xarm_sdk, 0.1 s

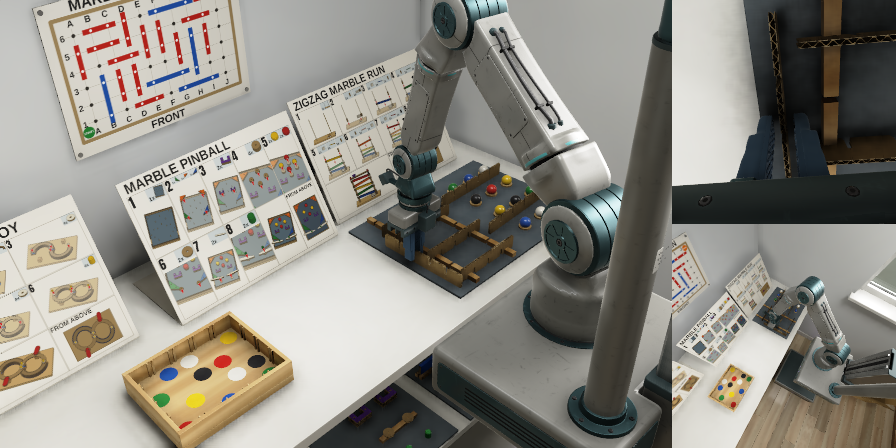R 490 -86 792, 0 1 -100, 1 -100 -1, 16. Base. Camera -375 842 1741, 63 -53 -57, -67 -74 -6
arm.set_servo_cartesian([489.7, -86.4, 791.7, -179.5, 0.0, 0.5])
arm.set_gripper_position(121)
base.move(0.0, 0.0, 0.0)

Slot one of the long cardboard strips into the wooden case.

arm.set_servo_cartesian([489.7, -86.4, 792.6, -179.5, 0.0, 0.4])
arm.set_gripper_position(0)
